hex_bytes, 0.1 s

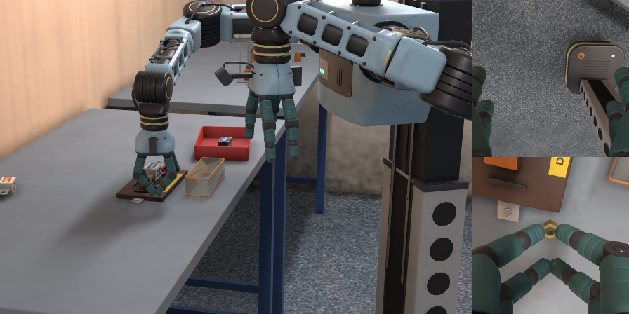R -170 570 1601, 0 100 0, 100 0 -1, 8, tips 19 -12 130, 19 12 130, -19 6 128, -19 -6 128. L 57 360 1234, 0 100 0, -24 0 97, 112, tips 19 66 131, 19 -66 131, -19 -66 131, -19 66 131. Base. Camera 1466, 0 30 95, 100 0 0

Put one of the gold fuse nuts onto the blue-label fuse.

8CC8067B58007FE644FFF800800800800800800800800800800800800800800800800800800000800800800800800800800800800800800800800800800
